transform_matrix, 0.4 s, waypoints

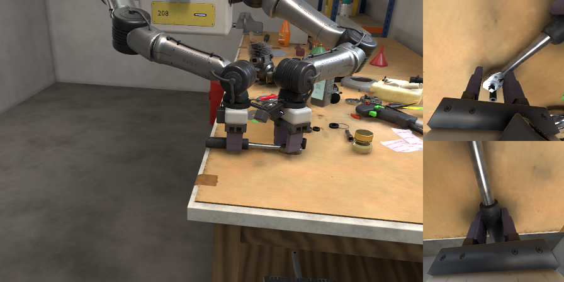R 490 207 18, 0 -1 -100, 100 7 0, 30. L 494 340 31, 0 0 -100, -84 -54 0, 40. Camera 1399 242 446, -90 -9 -42, -12 99 3
right matrix: -0.072 0.997 0.001 0.490 0.997 0.072 -0.006 0.207 -0.006 0.001 -1.000 0.018; gripper: 0.030
left matrix: 0.544 -0.839 -0.003 0.494 -0.839 -0.544 0.000 0.340 -0.002 0.002 -1.000 0.031; gripper: 0.040

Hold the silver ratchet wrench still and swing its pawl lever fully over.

right matrix: -0.076 0.997 0.001 0.490 0.997 0.076 -0.003 0.207 -0.003 0.001 -1.000 0.018; gripper: 0.001
left matrix: 0.544 -0.839 -0.002 0.497 -0.839 -0.544 0.002 0.340 -0.002 0.000 -1.000 0.034
